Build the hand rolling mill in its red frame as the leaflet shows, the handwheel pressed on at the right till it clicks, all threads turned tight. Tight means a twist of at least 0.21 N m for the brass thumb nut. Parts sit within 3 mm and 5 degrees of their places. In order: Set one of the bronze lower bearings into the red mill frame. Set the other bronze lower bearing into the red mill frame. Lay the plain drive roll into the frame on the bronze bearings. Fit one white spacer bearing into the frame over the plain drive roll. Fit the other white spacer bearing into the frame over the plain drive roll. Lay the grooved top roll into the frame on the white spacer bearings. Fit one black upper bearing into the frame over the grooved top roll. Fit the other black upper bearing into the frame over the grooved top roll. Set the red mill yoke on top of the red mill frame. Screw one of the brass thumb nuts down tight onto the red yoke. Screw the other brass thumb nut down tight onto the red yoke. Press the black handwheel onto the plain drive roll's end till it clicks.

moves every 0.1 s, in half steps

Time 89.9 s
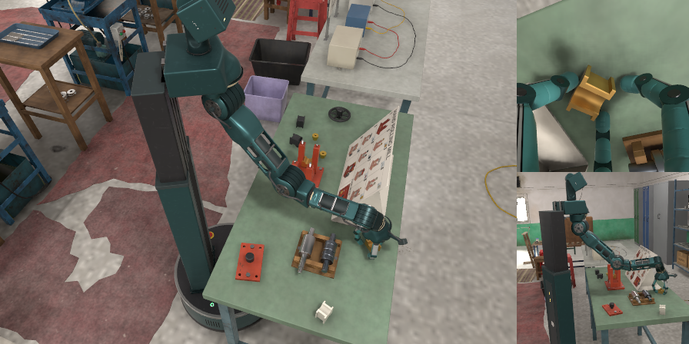C548 R594804428500600500408500461053t500460653i527516653m471517652e522745456

Rm504498500
Ri495497500m504498500
Ri495497500m504498500
Ri495497500m504498500
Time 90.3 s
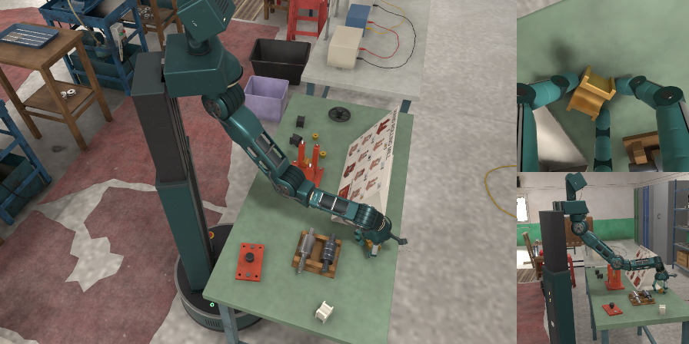C548 R594804428500600500408500461044t500460653i521512653m476514652e522745456

Ri495497500m504498500
Ri495497500m504498500
Ri495497500m504498500
Ri499500500m504498500
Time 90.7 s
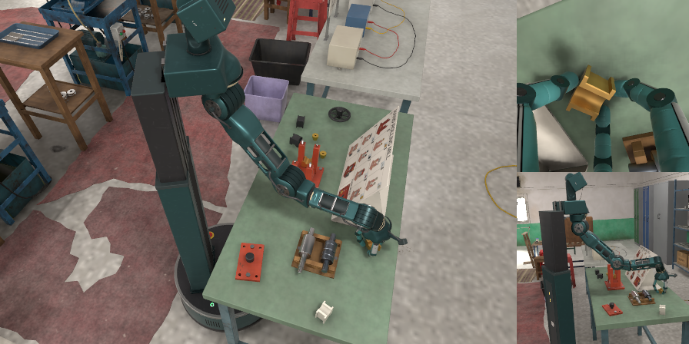C548 R594804428500600500408500461037t500460653i516509653m480512652e522745456

Rm504498500
Rm504498500
Rm504497500
Rm504497500
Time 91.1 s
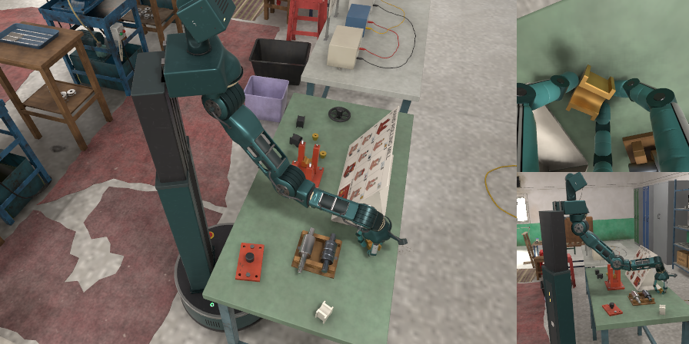C548 R594804428500600500408500461035t500460653i516509653m484509653e522745456

Rm505497500
Rm505497500
Rm506497499
Rt500502499i497498499m503498498
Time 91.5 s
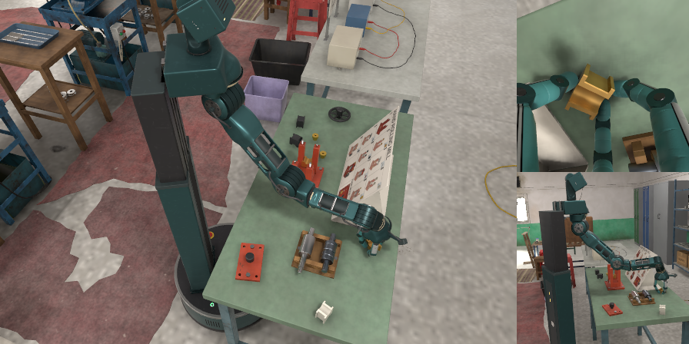C548 R593804428500600500408500461032t500460653i516509653m487507654e522745456

Rt500507499i493496497m506496496
Rt500510497i489494494m509495494
Rt500511497i490494494m510494494
Ri493496496
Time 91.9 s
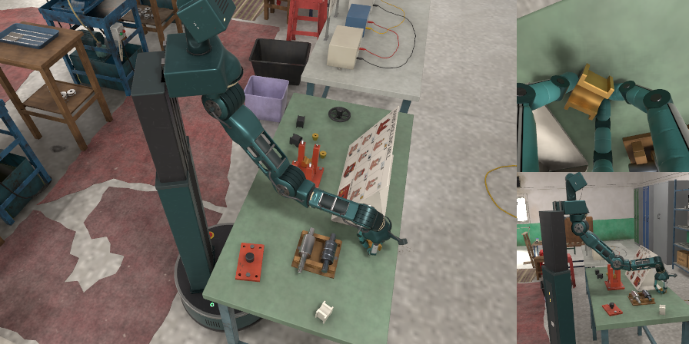C548 R594804428500600500408500461025t500461652i510506650m490506651e522745457

Rt500510498i496497498m508495496
Ri497498499m507495496
Ri497497499m506495497
Ri497497498m506495496
R500496500t500514496i495496497m508493495
